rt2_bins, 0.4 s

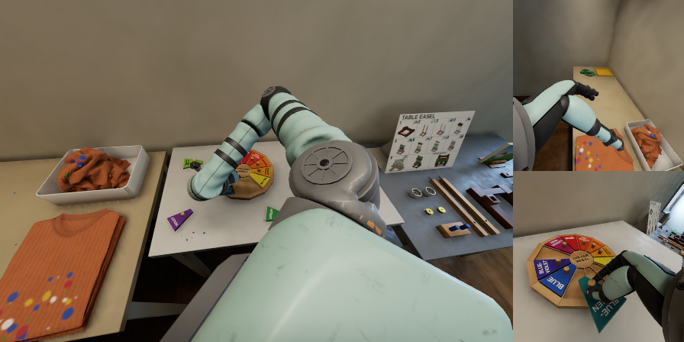R 349 -312 99, 42 -14 -90, -40 -92 -4, 4, tips 12 26 104, 13 48 106, 6 37 55. L 464 240 559, 59 -52 -61, -63 -77 5, 81, tips 13 10 103, 18 -89 104, 3 -89 105. Base. Head -54 50. Camera 62 -62 633, 34 -52 -78, -81 -58 4

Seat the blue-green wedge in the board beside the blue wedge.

0 139 104 120 117 101 48 253 128 128 128 128 128 128 128 128 128 128 128 128 128 128 128 0 128 128 128 128 128 128 128 128 128 128 128 128 128 128
